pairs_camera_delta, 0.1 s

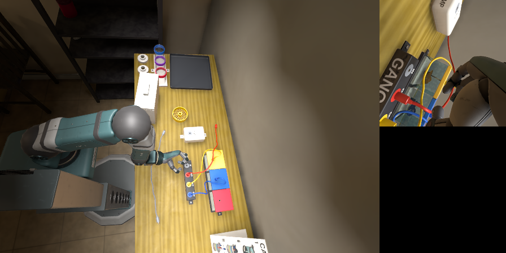R -25 205 907, 66 72 23, 60 -68 41, 15, tips 18 26 106, 17 68 108, 6 43 74. Base. Camera 1818, 14 -39 -91

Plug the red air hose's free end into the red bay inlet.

position x=+1 y=+0 z=+0 rotation rx=+0.4 ry=-0.2 rz=+0.1 grip=+1 thumb thumb_x=+0 thumb_y=+0 thumb_z=+0 index index_x=+0 index_y=+0 index_z=+0 middle middle_x=+0 middle_y=+0 middle_z=+0 | base forward=+0 left=+0 turn_left=+0.0
